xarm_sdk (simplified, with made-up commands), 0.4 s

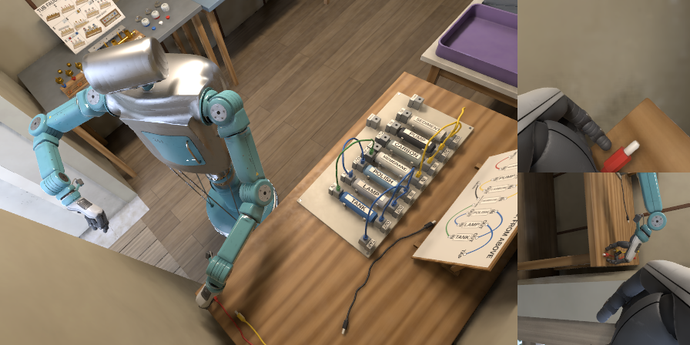R 470 -220 194, 53 -1 -85, 0 100 -1, 18, tips 15 24 124, 15 70 125, 7 43 74. L 591 233 20, -1 0 -100, -87 50 1, 17, tips 15 -24 124, 16 -69 125, 6 -43 74. Base. Camera 592 644 1147, -41 -29 -87, -25 95 -20
right.set_servo_cartesian([469.6, -219.8, 193.7, -179.6, 32.2, 179.9])
right.set_gripper_position(155)
right.move_thumb(15.1, 24.1, 124.4)
right.move_index(15.3, 70.1, 125.2)
right.move_middle(6.6, 43.1, 73.9)
left.set_servo_cartesian([590.7, 232.9, 19.6, 179.7, -0.1, -119.7])
left.set_gripper_position(151)
left.move_thumb(15.1, -24.2, 124.3)
left.move_index(15.5, -69.3, 125.5)
left.move_middle(6.2, -43.2, 74.2)
base.move(0.0, 0.0, 0.0)

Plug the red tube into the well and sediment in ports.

right.set_servo_cartesian([469.5, -219.7, 193.7, -179.6, 32.2, 179.9])
right.set_gripper_position(154)
right.move_thumb(15.2, 23.8, 124.5)
right.move_index(15.2, 70.0, 125.2)
right.move_middle(6.5, 43.5, 73.8)
left.set_servo_cartesian([590.6, 232.9, 14.1, 179.8, 0.0, -119.7])
left.set_gripper_position(103)
left.move_thumb(15.1, -29.2, 124.3)
left.move_index(15.5, -63.8, 125.3)
left.move_middle(6.2, -43.4, 73.5)
